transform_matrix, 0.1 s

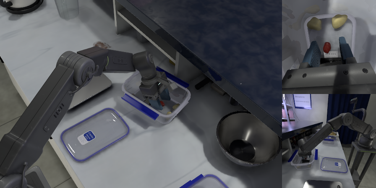R 570 131 31, 15 -40 -91, -94 -35 0, 44. Camera 78 -439 936, 38 54 -75, 81 -58 -1
matrix: 0.317 -0.937 0.146 0.570 -0.848 -0.349 -0.398 0.131 0.424 0.003 -0.906 0.031; gripper: 0.044

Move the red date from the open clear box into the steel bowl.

matrix: 0.317 -0.937 0.147 0.571 -0.848 -0.349 -0.398 0.128 0.424 0.001 -0.906 0.024
